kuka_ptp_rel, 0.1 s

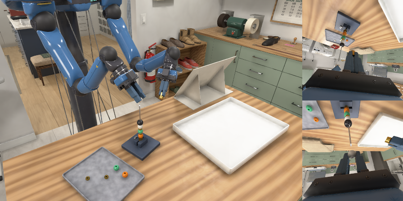R joints -8 27 114 3 -97 -3, 653 -126 286, 67 14 -73, -21 98 -1, 23. L joints -4 33 90 43 -96 -50, 653 27 242, 27 -69 -67, 93 36 0, 5. Torso joints 733. Base. Camera 1186 -654 730, -57 64 -52, 75 66 0

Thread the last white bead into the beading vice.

R: PTP_REL {A1 -0.13, A2 -0.43, A3 -0.07, A4 -0.11, A5 0.50, A6 0.04}
R: GRIP(16.3)
L: PTP_REL {A1 0.06, A2 -0.02, A3 0.01, A4 0.06, A5 -0.02, A6 -0.03}
L: GRIP(0.0)
